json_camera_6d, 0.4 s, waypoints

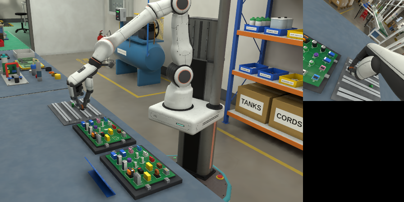R -328 19 1444, -2 94 35, -88 15 -45, 0, tips 22 54 176, 25 77 178, 9 62 90, -14 58 80, -31 59 73. Base. Camera 605, 3 -94 -35
{"arm": {"position": [-0.328, 0.019, 1.444], "rotation": [0.477, 0.315, -0.820, -0.879, 0.147, -0.454], "gripper": 0.000, "thumb": [0.022, 0.054, 0.176], "index": [0.025, 0.077, 0.178], "middle": [0.009, 0.062, 0.090], "ring": [-0.014, 0.058, 0.080], "little": [-0.031, 0.059, 0.073]}, "base": [0.000, 0.000, 0.000]}

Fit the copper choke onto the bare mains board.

{"arm": {"position": [-0.265, 0.047, 1.371], "rotation": [0.469, 0.310, -0.827, -0.883, 0.149, -0.445], "gripper": 0.000, "thumb": [0.025, 0.075, 0.169], "index": [0.027, 0.056, 0.169], "middle": [0.009, 0.064, 0.089], "ring": [-0.014, 0.061, 0.079], "little": [-0.031, 0.059, 0.072]}, "base": [0.000, 0.000, 0.000]}
